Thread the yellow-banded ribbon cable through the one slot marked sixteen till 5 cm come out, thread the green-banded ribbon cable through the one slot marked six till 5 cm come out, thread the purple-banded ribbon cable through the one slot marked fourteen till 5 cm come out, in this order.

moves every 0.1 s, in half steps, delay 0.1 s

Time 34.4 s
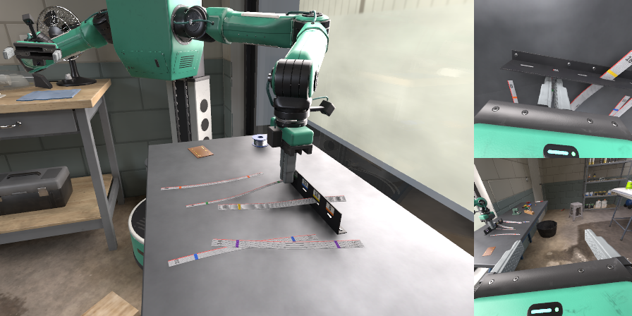C524 R350517473539510409409491460110e269529592 L528576390500600501525500403006e555502477

hold
L504496505
L510496505
L511496506
L509498508
L505496506
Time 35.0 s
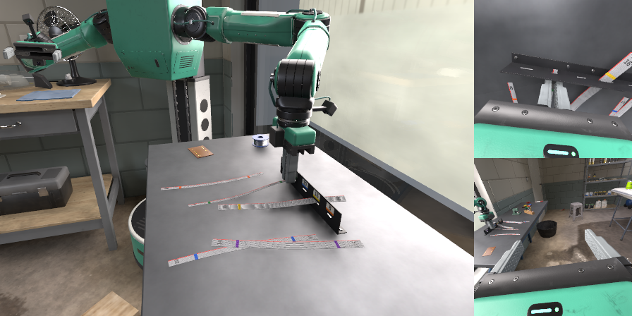C524 R350517473539510409409491460110e269529592 L530576390500600501525500403006e555500477

L503496503500500500513
hold
hold
hold
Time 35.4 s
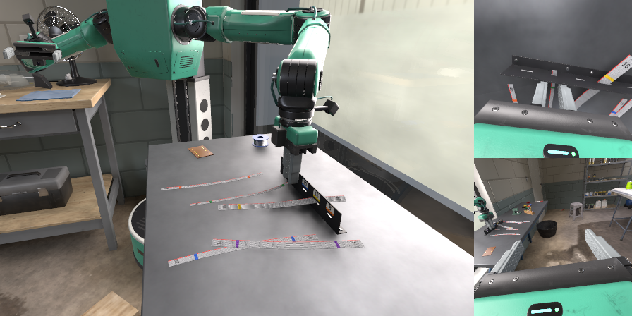C524 R350517473539510409409491460110e269529592 L531576390500600501525501403019e555499478

hold
L498488504
L497478503497500500507
L497466503
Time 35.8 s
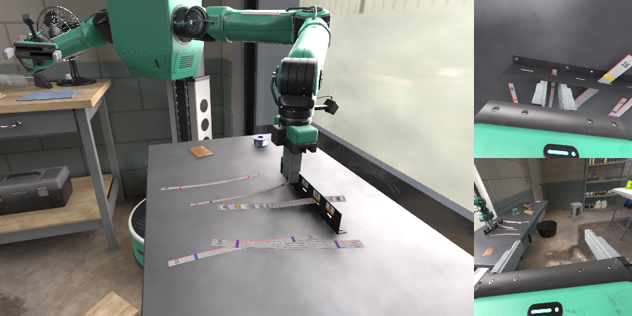C524 R350517473539510409409491460110e269529592 L530574390500600500525500403019e555499478

L498460504500500500500
L508464506
L517474507
L526486512
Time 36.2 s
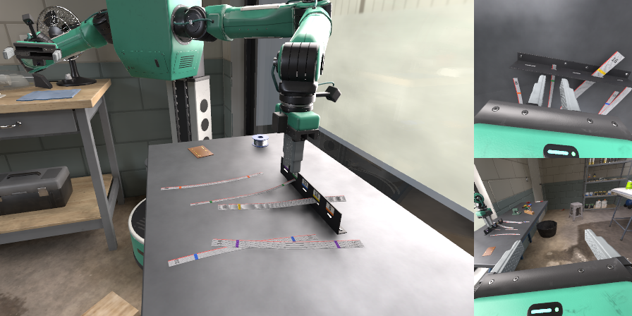C524 R350517473539510409409492460110e269529592 L531568391500600500525500403026e556493478

L530496513
L526510512
L518522508
L507532505
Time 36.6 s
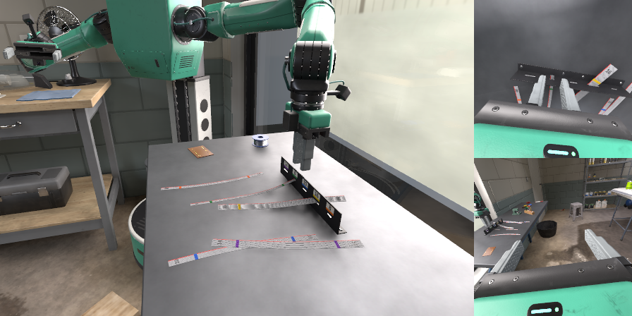C524 R350517473539510409409491460110e269529592 L537569392500600500525500403026e556486479

L500536503
L494530502
L495520504
L497508503
